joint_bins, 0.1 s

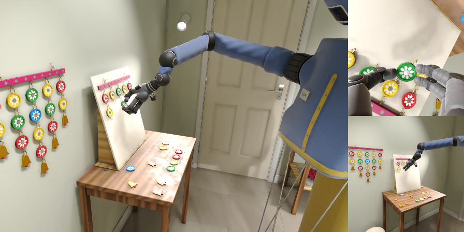R joints 107 52 -114 109 -60 -43 34, 928 -389 330, 74 -24 -62, -8 90 -44, 39, tips 0 -31 159, 15 30 160, -15 30 160. Torso joints 761. Base. Camera 771 805 720, -9 -93 -35, -100 7 6

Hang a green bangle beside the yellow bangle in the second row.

128 128 128 126 129 129 126 41 128 128 128 128 128 128 128 128 128 128 128 128 128
